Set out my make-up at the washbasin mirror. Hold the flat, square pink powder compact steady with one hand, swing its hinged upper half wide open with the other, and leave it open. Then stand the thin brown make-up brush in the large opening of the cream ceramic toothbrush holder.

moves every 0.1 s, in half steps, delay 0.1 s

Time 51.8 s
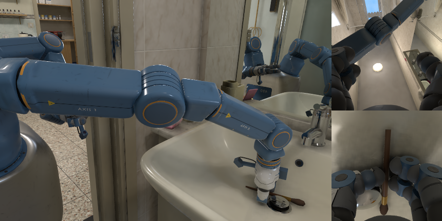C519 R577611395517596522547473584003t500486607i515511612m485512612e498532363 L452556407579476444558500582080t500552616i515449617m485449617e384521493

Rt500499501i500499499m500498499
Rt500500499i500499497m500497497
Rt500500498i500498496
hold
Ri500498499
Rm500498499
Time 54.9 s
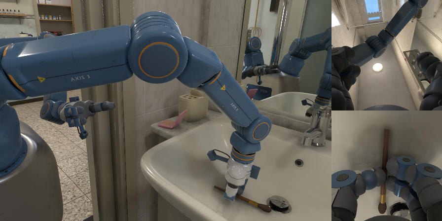C519 R551607390496599514551490586000t500488606i515509610m485509611e497508355 L452556407579476444558500582080t500552616i515449617m485449617e384521493

Rt500501500
hold
hold
R496506497i500499499m500498499
R496504497t500500499i500499500m500499500
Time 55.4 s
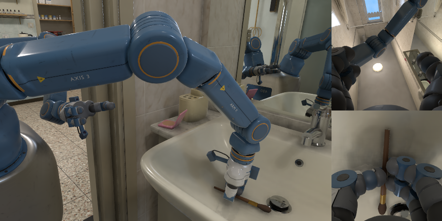C519 R551607390497599515551489585000t500488606i515509610m485509611e497507355 L452556407579476444558500582080t500552616i515449617m485449617e384521493

Rt500499499i500502498m500502498
R499500498t500498500i500503499m500504499
R499490498t500497501i500504499m500505500
R502478499500506500500t500495501i500507500m500507499
R503470498497528504500t500491502i500510501m500510500e496482500
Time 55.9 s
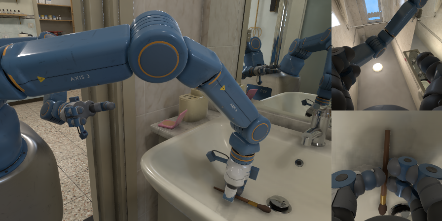C519 R551606389496599514551490585003t500486605i515511609m485512610e496506354 L452556407579476444558500582080t500552616i515449617m485449617e384521493

R509470495495554507500e497486506
R514478492492578511500m500506500
R516486491491594512500t500497501i500504500
R516494491490600510500
R516496491490600510500
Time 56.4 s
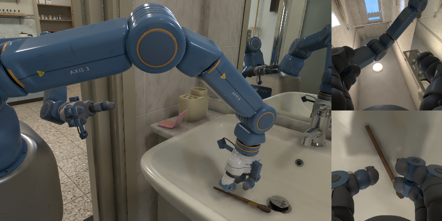C519 R554600388496599511593500537020t500478607i515520609m485521609e496504359 L452556407579476444558500582080t500552616i515449617m485449617e384521493

R515496489490600510500
R515496489491600508500
R517498490490600506500
R516500491490600506500
R516500491490600506500
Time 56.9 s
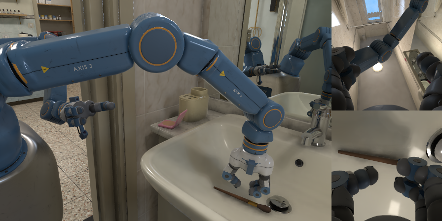C519 R558600385495600505584507446021t500478608i515521609m485521609e496507366 L452556407579476444558500582080t500552616i515449617m485449617e384521493

R515500489490600503500
R515500489489600501500
R515502489489602501500
R515504489489602501500
R516504491491598500500
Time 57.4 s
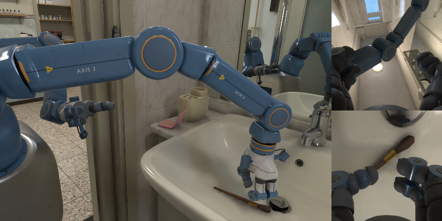C519 R562600382495600500505500400021t500478608i515521609m485521609e496514371 L452556407579476444558500582080t500552616i515449617m485449617e384521493

R514504492491582500500
R509502492493562499500
R504502495496534497500
hold
R500498500500500500500
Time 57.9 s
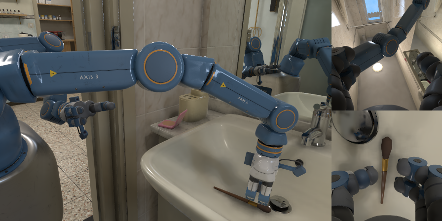C519 R565601381495600497451495413021t500478608i515521609m485521609e496519372 L452556407579476444558500582080t500552616i515449617m485449617e384521493

hold
hold
R502520499500500500500
R503540498
R502546499
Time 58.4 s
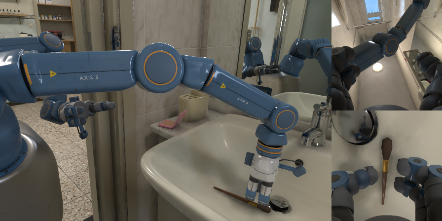C519 R565604381494600497450495413021t500478608i515521609m485521609e497524371 L452556407579476444558500582080t500552616i515449617m485449617e384521493

R502536499
R500524500
R499514498
R500508500
R499506498t500499501
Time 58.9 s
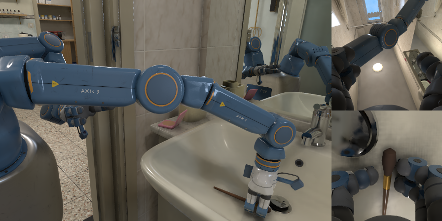C519 R566611381495600497451495413021t500478607i515521609m485521609e497530371 L452556407579476444558500582080t500552616i515449617m485449617e384521493

hold
Rt500498502
Rt500501502i500498500m500497500
R498502497t500503501i500495500m500495500
Rt500503501
R498504497t500504501i500495500m500495500
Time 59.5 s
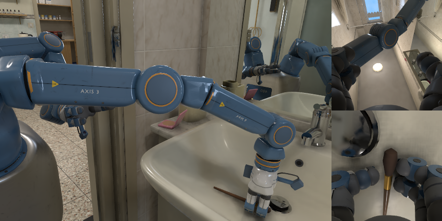C519 R566611381495600498451495413016t500480607i515519609m485519609e497530371 L452556407579476444558500582080t500552616i515449617m485449617e384521493

Rt500504501i500495500m500495500
R498506497t500501501i500497500m500494501
Rt500500499i500499499m500499499
Rt500502498i500497497m500498497
Rt500504497i500496497m500497496
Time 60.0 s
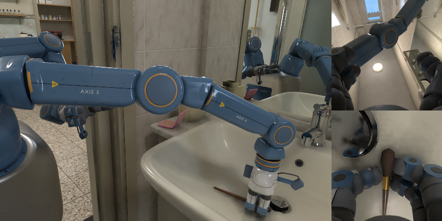C519 R566611381495600497451495413010t500483607i515516610m485515610e497531371 L452556407579476444558500582080t500552616i515449617m485449617e384521493

hold
Rm500496498
R499498498
R497494499
R500486500i500496497m500496497
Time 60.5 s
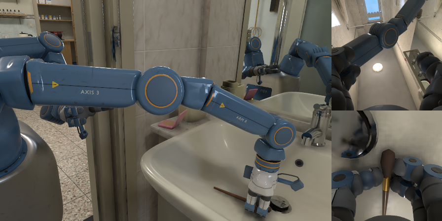C519 R566611380494600497450495413009t500484606i515516609m485515609e497530371 L452556407579476444558500582080t500552616i515449617m485449617e384521493

R500478500
R497468504
R494452510
R489426522507492501500
R485404534513482499500
